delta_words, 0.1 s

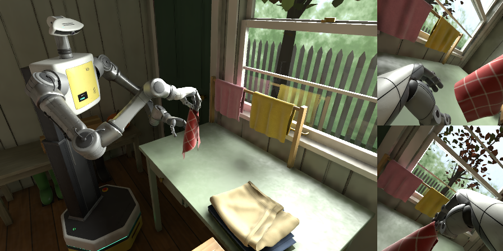R 22 426 1001, 42 88 20, 79 -47 39, 0, tips 18 48 134, 27 57 137, 7 48 133, -11 46 128. L -58 665 1169, 21 42 -88, -97 0 -24, 60, tips 12 -13 134, 25 -89 135, 7 -89 135, -11 -89 131. Base. Camera 1598, -1 46 89, 100 2 0

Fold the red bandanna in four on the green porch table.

R right 1 down 1 near 1 tipaway 0t505537477i491473486m498493496r500500500 L near 1 tipaway 0 open 1t500500500i500500500m500500500r500500500 B492510494
